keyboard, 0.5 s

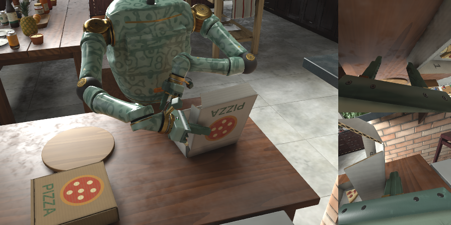R 98 552 777, 92 36 16, 17 0 -99, 0. L -37 673 1114, -37 85 -36, 40 -21 -89, 65. Base. Camera 718, -2 53 85, 100 3 0

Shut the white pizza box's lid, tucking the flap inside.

R> d9 f15 s18 i2 q1 j1 z36 L> d2 f1 s6
